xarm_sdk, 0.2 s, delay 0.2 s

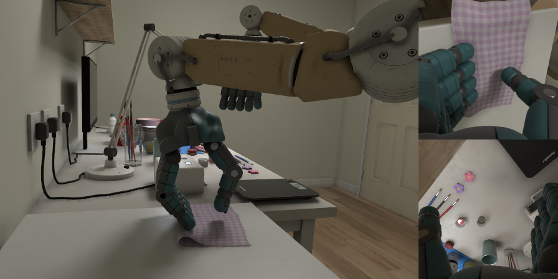R 661 -242 250, 0 0 -100, 0 100 0, 156, tips 0 -96 181, 43 93 184, 14 93 184, -14 93 184, -43 93 184. L 533 254 73, -16 -13 -98, -76 -61 21, 41, tips 0 35 180, 43 -32 183, 14 -32 183, -14 -32 183, -43 -32 183. Camera 251 748 276, 48 -87 -14, -87 -49 5
right.set_servo_cartesian([661.0, -242.5, 250.0, -179.9, -0.1, -180.0])
right.set_gripper_position(850)
right.move_thumb(0.0, -95.8, 180.6)
right.move_index(42.7, 92.9, 183.7)
right.move_middle(14.2, 92.9, 183.7)
right.move_ring(-14.2, 92.9, 183.7)
right.move_little(-42.7, 92.9, 183.7)
left.set_servo_cartesian([533.5, 254.2, 73.4, 167.8, 0.0, -51.1])
left.set_gripper_position(223)
left.move_thumb(0.0, 35.2, 180.5)
left.move_index(42.7, -31.6, 183.3)
left.move_middle(14.2, -31.6, 183.3)
left.move_ring(-14.2, -31.6, 183.3)
left.move_little(-42.7, -31.6, 183.3)

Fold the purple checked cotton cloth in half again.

right.set_servo_cartesian([661.5, -242.3, 249.8, -180.0, -0.2, -180.0])
left.set_servo_cartesian([533.7, 253.7, 68.6, 167.3, 0.2, -49.3])
left.set_gripper_position(244)
left.move_thumb(0.0, 35.3, 180.4)
left.move_index(42.7, -34.7, 184.0)
left.move_middle(14.2, -35.0, 183.8)
left.move_ring(-14.2, -34.8, 184.0)
left.move_little(-42.7, -34.8, 184.0)
